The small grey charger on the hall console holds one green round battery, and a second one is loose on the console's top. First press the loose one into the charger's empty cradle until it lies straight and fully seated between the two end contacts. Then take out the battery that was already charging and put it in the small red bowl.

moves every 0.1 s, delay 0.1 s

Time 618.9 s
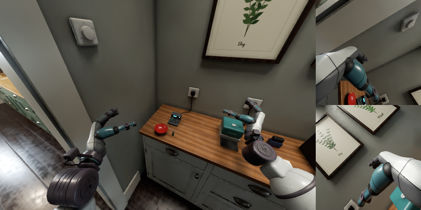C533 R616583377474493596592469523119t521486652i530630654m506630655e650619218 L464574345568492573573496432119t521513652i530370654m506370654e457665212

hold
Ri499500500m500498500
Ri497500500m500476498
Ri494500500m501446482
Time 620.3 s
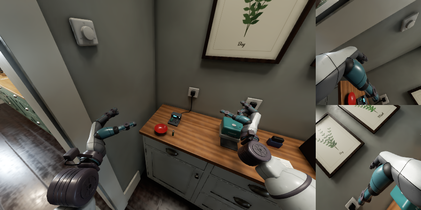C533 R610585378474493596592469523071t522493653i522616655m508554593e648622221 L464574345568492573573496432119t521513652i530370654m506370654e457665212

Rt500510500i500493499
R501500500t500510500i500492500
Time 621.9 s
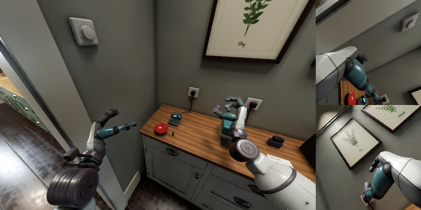C533 R590576379459491591579446530025t524526634i525589635m508554593e648622228 L464574345568492573573496432119t521513652i530370654m506370654e457665212

R446487496509489481500e500500518
R442490493509488478500e500499519
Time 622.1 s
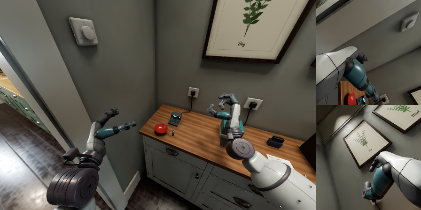C533 R576573378449491586566432532025t524527633i525590635m508554593e649622234 L464574346568492573573496432119t521513652i530370654m506370654e457665212

R439493491510488476500e502497521
R438497490510488474500e502496522
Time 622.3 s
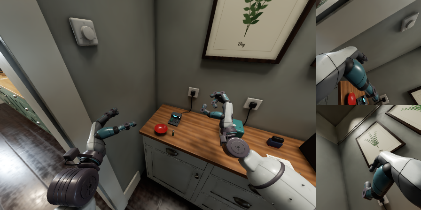C532 R564572376442495581551420532025t524527633i525590635m508554593e649622238 L464574346568492573573496432119t521513652i530370654m506370654e457665212

R438503488511488473500e502495523
R439509487511488471500e503493524
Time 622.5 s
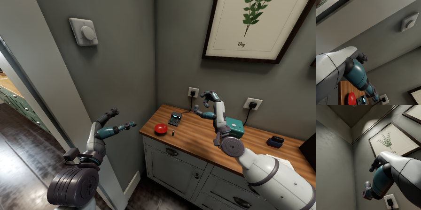C533 R554572375437499578538412530025t524527633i525590635m508554593e649622240 L464574346568492573573496432119t521513652i530370654m506370654e457665212

R442515487510489470500e505491525
R446519487510491469500e506489526
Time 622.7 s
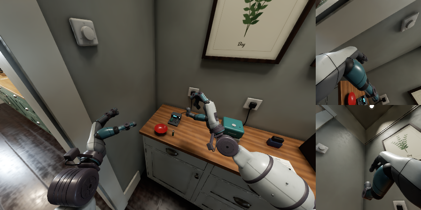C533 R539575371431509572512404524025t524527633i525590635m508554593e649622247 L464575346568492573573496432119t521513652i530370654m506370654e457665212

R450525488511492468500e507486527
R456529490511494468500e508483528
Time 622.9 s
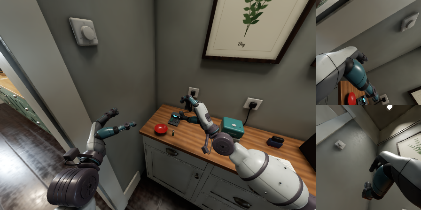C533 R528580369431519570490402516025t524527633i525590635m508554593e649621251 L464574345568492573573496432119t521513652i530370654m506370654e457665212

R463532493511495468500e509480528
R471535496511497467500
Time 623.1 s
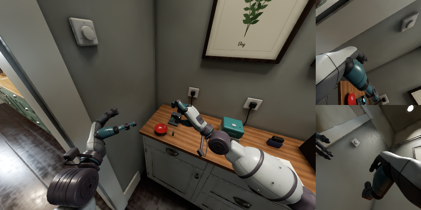C533 R521587367434528570468406508025t524527633i525590635m508554593e649619256 L464574345568492573573496432119t521513652i530370654m506370654e457665212

R479535501512499467500
R486534505512501468500e508480525
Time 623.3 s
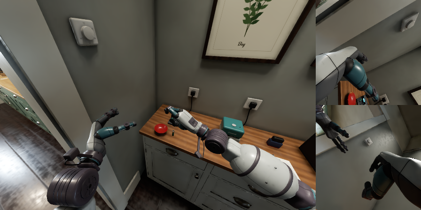C533 R516595367441537572447415500025t524527633i525590635m508554593e650616261 L464574346568492573573496432119t521513652i530370654m506370654e457665212

R492532509512502470500e507480524
R498528512512504471500e506481522
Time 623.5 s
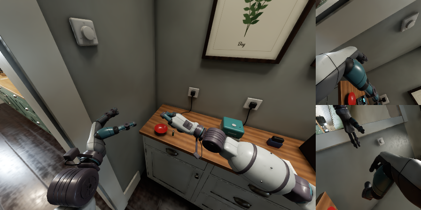C533 R515601369451542577431428495025t524527633i525590635m508554593e651613265 L464574346568492573573496432119t521513652i530370654m506370654e457665212

R503524514512505473500e505482520
R508519515512506475500e505483518
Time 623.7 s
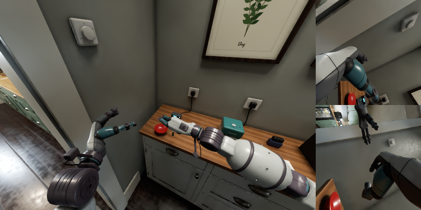C533 R515607372462543582418444492025t524527633i525590635m508554593e652610269 L464575346568492573573496432119t521513652i530370654m506370654e457665212

R511515517512507477500e504485516
R514510517512507479500e504486514
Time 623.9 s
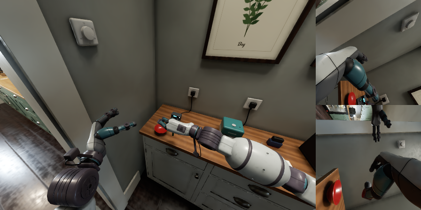C533 R518610376473541587409459491025t524527633i525590635m508554593e653607272 L464575346568492573573496432119t521513652i530370654m506370654e457665212

R515505517511507481500e503487513
R515503516511508483500e503488512
